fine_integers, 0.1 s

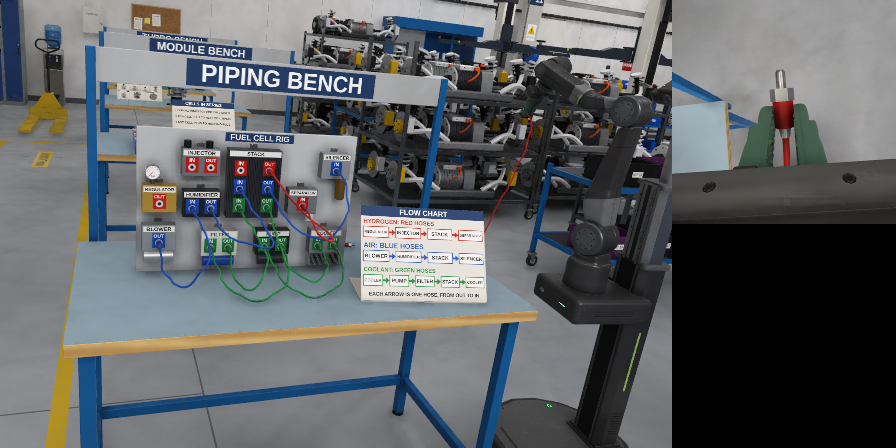R 137 -460 566, 5 -57 -82, -100 -9 0, 15. Base. Camera 1408 1643 753, -24 -92 -30, -97 22 11
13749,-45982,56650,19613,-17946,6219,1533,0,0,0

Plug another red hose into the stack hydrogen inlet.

13686,-45957,56682,19613,-17943,6224,45,-1886,4661,-826
